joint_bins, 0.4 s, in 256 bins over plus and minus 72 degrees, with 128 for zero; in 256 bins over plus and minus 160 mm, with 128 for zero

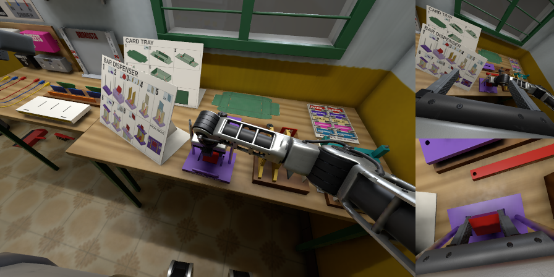R joints 58 3 -80 77 -141 87 82, 477 37 44, 31 -6 -95, -18 -98 0, 55. L joints 16 59 51 137 -80 100 30, 319 315 446, 77 -41 -50, -33 -91 24, 110. Torso joints 438. Base. Camera 118 10 528, 65 8 -75, 12 -99 0

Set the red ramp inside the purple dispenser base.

127 128 128 127 128 127 128 105 128 128 128 128 128 128 128 255 128 128 128 128
